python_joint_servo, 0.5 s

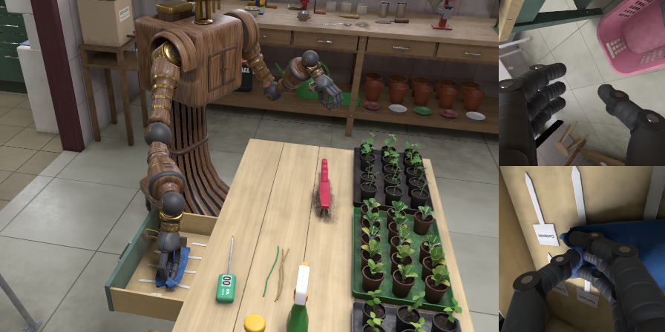R joints 36 45 37 19 -61 -145, 557 -790 672, 19 -41 -89, -38 81 -45, 0, tips 0 -10 144, 23 -4 144, 0 8 148, -23 0 145. L joints 15 22 129 21 -104 2, 558 299 874, 60 0 -80, -78 20 -59, 37, tips 0 28 145, 23 -26 146, 0 -26 146, -23 -26 147. Torso joints 619. Camera 1383 -1513 1767, -49 69 -53, 81 59 2
right.servo_j([0.627, 0.779, 0.641, 0.340, -1.063, -2.526])
right.gripper.move(0.000)
right.move_thumb(0.000, -0.010, 0.144)
right.move_index(0.023, -0.004, 0.144)
right.move_middle(0.000, 0.008, 0.148)
right.move_ring(-0.023, 0.000, 0.145)
left.servo_j([0.257, 0.381, 2.246, 0.362, -1.812, 0.037])
left.gripper.move(0.037)
left.move_thumb(0.000, 0.028, 0.145)
left.move_index(0.023, -0.026, 0.146)
left.move_middle(0.000, -0.026, 0.146)
left.move_ring(-0.023, -0.026, 0.147)
torso.move(0.619)

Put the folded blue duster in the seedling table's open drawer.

right.servo_j([0.634, 0.775, 0.628, 0.332, -1.050, -2.526])
right.gripper.move(0.005)
right.move_thumb(0.000, -0.016, 0.144)
right.move_index(0.023, 0.014, 0.147)
right.move_middle(0.000, 0.014, 0.147)
right.move_ring(-0.023, 0.014, 0.147)
left.move_middle(0.000, -0.026, 0.147)
left.move_ring(-0.023, -0.026, 0.146)
